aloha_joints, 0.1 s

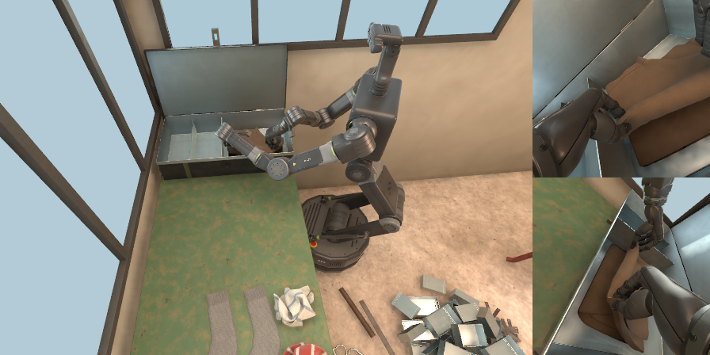R joints 36 -1 -53 107 5 -100 39, 410 76 903, -1 -2 -100, 95 31 -2, 1, tips 16 36 125, 22 53 126, 5 52 127, -12 48 122, -28 49 109. L joints 58 19 -36 57 70 -77 -51, 605 143 895, 0 -2 -100, -38 92 -2, 2, tips 19 -36 124, 21 -54 126, 9 -52 126, -13 -48 122, -28 -49 109. Torso joints 321. Base. Camera 61 1082 1933, 23 -60 -77, -93 -36 0
[1.010, 0.340, -0.622, 1.002, 1.217, -1.349, -0.888, 0.03, 0.019, -0.036, 0.124, 0.021, -0.054, 0.126, 0.009, -0.052, 0.126, -0.013, -0.048, 0.122, -0.028, -0.049, 0.109, 0.620, -0.017, -0.924, 1.874, 0.083, -1.743, 0.673, 0.01, 0.016, 0.036, 0.125, 0.022, 0.053, 0.126, 0.005, 0.052, 0.127, -0.012, 0.048, 0.122, -0.028, 0.049, 0.109, 0.321, 0.000, 0.000, 0.000]

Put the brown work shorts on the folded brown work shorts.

[1.011, 0.348, -0.645, 1.013, 1.191, -1.365, -0.870, 0.00, 0.021, -0.075, 0.104, 0.019, -0.032, 0.115, 0.005, -0.038, 0.119, -0.012, -0.047, 0.122, -0.028, -0.050, 0.109, 0.635, -0.028, -0.934, 1.833, 0.129, -1.749, 0.698, 0.00, 0.021, 0.077, 0.103, 0.018, 0.028, 0.114, 0.005, 0.039, 0.119, -0.012, 0.048, 0.122, -0.028, 0.050, 0.109, 0.322, 0.000, 0.000, 0.000]
